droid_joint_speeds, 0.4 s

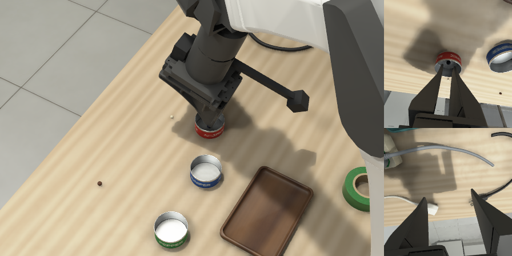R joints 1 22 78 79 89 -3, 394 -294 122, 3 2 -100, -7 100 2, 75. L joints 30 23 96 46 99 30, 399 107 31, 29 1 -96, -1 100 0, 17. Camera 178 572 691, 29 -52 -80, -87 -49 1

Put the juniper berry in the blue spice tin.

[0.00, 0.00, 0.00, 0.00, 0.00, 0.00, 0.00, 0.00, 0.06, 0.08, -0.15, 0.00, 0.00, 0.77]
